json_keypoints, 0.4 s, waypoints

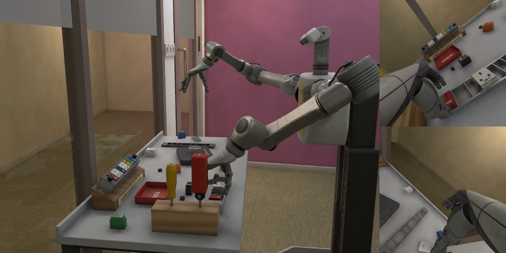R 633 -299 1095, 0 0 -100, 99 17 0, 104, tips 9 -10 133, 25 112 135, 7 113 135, -11 113 131. L 447 522 865, 1 0 -100, -100 0 -1, 54, tips 13 -15 134, 26 -85 135, 7 -85 135, -11 -44 70. Base. Camera 324 1680 1325, 17 -96 -21, -99 -17 -2
{"right": {"points": [633.2, -299.1, 1214.5, 572.3, -309.8, 1094.5, 694.2, -288.6, 1094.6], "thumb": [8.8, -10.0, 133.1], "index": [24.9, 112.2, 134.9], "middle": [6.5, 112.7, 135.3], "ring": [-11.4, 113.1, 131.3]}, "left": {"points": [446.1, 522.4, 985.3, 410.2, 522.0, 865.0, 483.8, 522.2, 865.5], "thumb": [12.8, -15.5, 134.1], "index": [25.7, -85.3, 135.1], "middle": [7.1, -85.4, 135.2], "ring": [-10.6, -43.5, 70.4]}, "base": [0.0, 0.0, 0.000]}

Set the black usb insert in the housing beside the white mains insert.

{"right": {"points": [633.0, -299.4, 1214.5, 572.3, -310.0, 1094.4, 694.1, -288.8, 1094.6]}, "left": {"points": [470.2, 497.0, 1010.4, 435.6, 509.1, 890.4, 504.7, 484.0, 890.5], "thumb": [12.5, -15.2, 134.1], "index": [25.6, -84.9, 135.2], "middle": [7.1, -85.4, 135.1], "ring": [-10.7, -43.6, 70.5]}, "base": [-0.1, -0.2, -0.001]}
